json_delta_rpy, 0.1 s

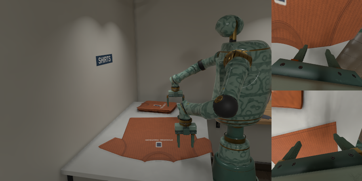R 407 -322 120, 0 0 -100, -98 -17 0, 110. L 291 287 73, -1 0 -100, -98 -18 1, 61. Base. Camera 227 1394 623, 28 -94 -21, -96 -28 -5

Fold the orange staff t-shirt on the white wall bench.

{"right": {"position": {"x": 0.4, "y": -0.2, "z": -2.4}, "rotation": {"roll": 0.0, "pitch": 0.0, "yaw": 0.6}, "grip": 0.96}, "left": {"position": {"x": 0.4, "y": -0.1, "z": -1.4}}}
